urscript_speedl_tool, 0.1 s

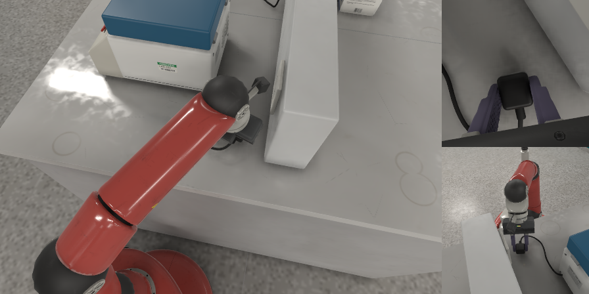R 57 550 347, 19 93 31, 85 0 -52, 35. Camera 1436, 2 87 48, 100 -2 0

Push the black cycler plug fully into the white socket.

speedl(in_tool([0.018, -0.005, -0.040, -0.23, 0.13, 0.05]), a=5)
rq_move(255)
